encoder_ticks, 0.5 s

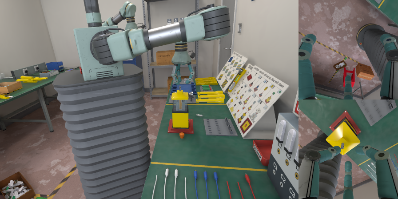R joints 101 35 -96 125 -115 103 -24, 390 -123 271, -1 -1 -100, -17 -99 1, 38, tips 0 -27 147, 23 14 146, -24 14 146. L joints 150 82 -116 116 -137 159 -92, 304 451 432, 0 0 -100, 50 -87 0, 142, tips 0 82 147, 71 -41 147, -71 -41 147. Torso joints 429. Base. Camera -35 -910 532, 28 89 -37, 94 -33 -8
3192,2443,954,3465,742,3221,1780,38,0,-27,147,23,14,146,-24,14,146,3758,2982,733,3367,495,3855,1002,142,0,82,147,71,-41,147,-71,-41,147,429,0,0,2048

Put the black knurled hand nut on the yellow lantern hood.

3210,2726,954,3523,709,3292,2011,39,0,-28,147,24,14,147,-24,14,146,3758,2983,732,3366,493,3855,999,142,0,82,147,71,-41,147,-71,-41,147,429,0,0,2048
